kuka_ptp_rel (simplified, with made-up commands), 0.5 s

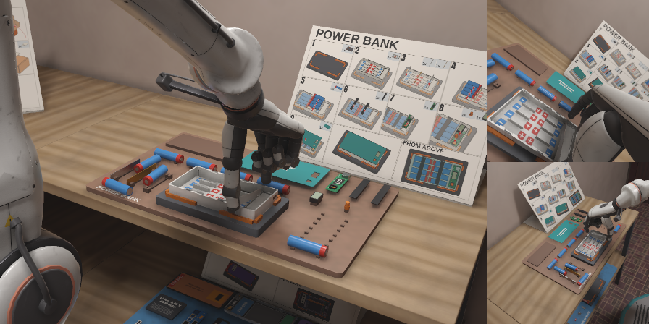R joints 15 -6 132 5 21 -19, 541 -96 63, 0 0 -100, 99 -17 0, 65, tips 21 7 176, 21 125 178, 9 62 105, -14 56 92, -31 57 80. Torso joints 386. Camera -298 -366 527, 86 29 -43, 34 -94 4

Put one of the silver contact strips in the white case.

PTP_REL {A1 -0.05, A2 -1.01, A3 -0.82, A4 -1.50, A5 2.08, A6 0.52}
GRIP(59.2)
SET_thumb({thumb_x 0.0, thumb_y 6.6, thumb_z 0.0})
SET_index({index_x -0.1, index_y -6.6, index_z 0.1})
SET_middle({middle_x 0.0, middle_y 0.1, middle_z 1.2})
SET_ring({ring_x 0.0, ring_y 0.5, ring_z 0.9})
SET_little({little_x 1.4, little_y -1.1, little_z 3.6})
